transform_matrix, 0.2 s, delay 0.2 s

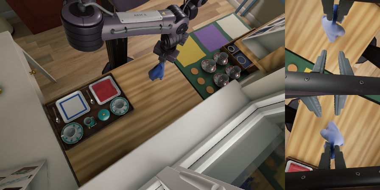R 409 -43 286, -7 18 -98, 93 36 0, 8. L 377 36 286, 7 -18 -98, -94 -35 0, 26. Base. Camera 627 -450 886, -20 30 -93, 63 77 12
right matrix: -0.351 0.934 -0.072 0.409 0.916 0.358 0.182 -0.043 0.196 -0.002 -0.981 0.286; gripper: 0.008
left matrix: 0.343 -0.937 0.067 0.377 -0.918 -0.350 -0.184 0.036 0.196 0.002 -0.981 0.286; gripper: 0.026
base: 0.000 0.000 0.000

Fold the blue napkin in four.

right matrix: -0.352 0.934 -0.067 0.409 0.919 0.358 0.165 -0.044 0.178 -0.004 -0.984 0.289; gripper: 0.004
left matrix: 0.291 -0.954 0.072 0.373 -0.924 -0.300 -0.239 0.058 0.249 0.003 -0.968 0.290; gripper: 0.030
